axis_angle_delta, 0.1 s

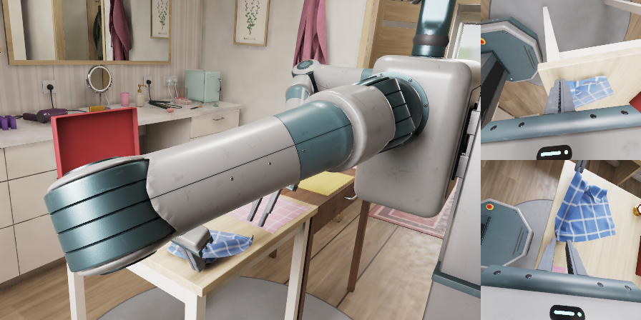R 399 32 58, 13 42 -90, 97 12 20, 24. L 402 274 26, 9 -50 -86, 100 4 8, 2. Base. Camera -111 859 534, 55 -78 -30, -80 -59 7

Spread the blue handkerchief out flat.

right position: 1.5 2.0 0.8; rotation: -0.34 -0.15 0.93 11.8
left position: 0.0 0.0 0.0; gripper: 0.0
base: 0.0 0.0 0.0
